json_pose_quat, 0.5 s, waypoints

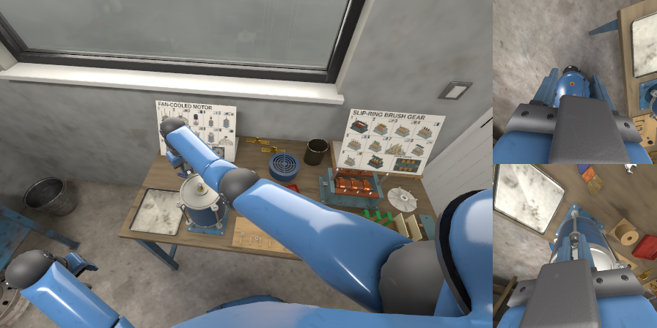R 633 100 262, 0 1 -100, 42 -91 -1, 14. L 333 442 224, 13 12 -98, 67 -75 0, 58. Base. Head -13 53. Camera 103 -16 953, 59 -13 -80, -22 -98 0
{"right": {"position": [0.633, 0.100, 0.262], "rotation": [0.004, -0.976, -0.217, -0.002], "gripper": 0.014}, "left": {"position": [0.333, 0.442, 0.224], "rotation": [0.033, -0.931, -0.355, -0.080], "gripper": 0.058}, "base": [0.000, 0.000, 0.000], "head": [-0.220, 0.921]}

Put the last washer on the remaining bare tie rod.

{"right": {"position": [0.633, 0.100, 0.254], "gripper": 0.012}, "head": [-0.218, 0.920]}
